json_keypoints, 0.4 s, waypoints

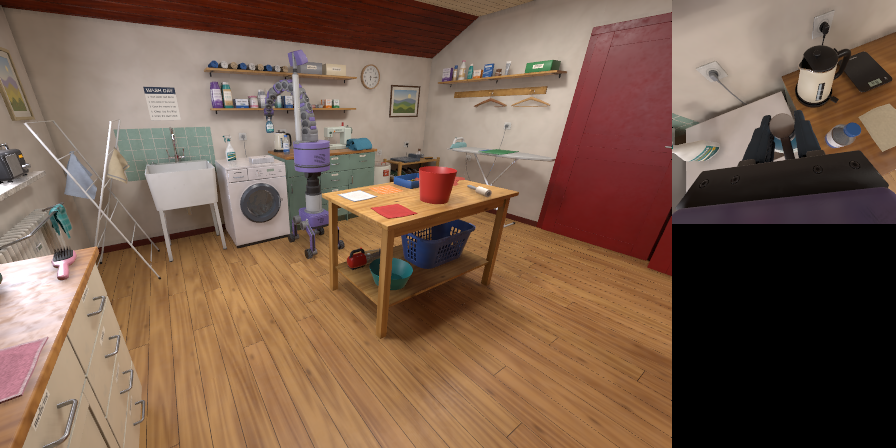R 601 191 474, 72 -19 -67, -24 -97 1, 30. Base. Camera -2442 1221 553, 79 -48 -38, -52 -85 -1
{"arm": {"points": [514.8, 212.9, 554.9, 607.0, 214.8, 474.1, 595.0, 166.4, 474.7]}, "base": [0.0, 0.0, 0.000]}

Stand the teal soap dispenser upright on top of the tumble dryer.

{"arm": {"points": [477.2, 332.5, 496.6, 566.9, 346.8, 416.1, 565.9, 311.5, 416.5]}, "base": [0.1, 0.0, 0.000]}
